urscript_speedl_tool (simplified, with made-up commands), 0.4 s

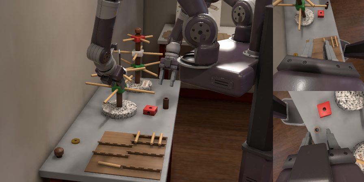R 158 637 1665, -19 90 -39, -90 0 43, 49. L -65 491 1272, 25 73 64, 88 10 -46, 34. Base. Camera 763, 0 38 93, 100 -1 0

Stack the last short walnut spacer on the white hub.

right: speedl(in_tool([-0.040, -0.016, 0.069, 0.04, 0.01, -0.06]), a=5)
right: rq_move(122)
left: speedl(in_tool([0.001, 0.000, 0.000, 0.00, 0.00, 0.00]), a=5)
left: rq_move(164)
set_base([0.000, 0.000, 0.000])
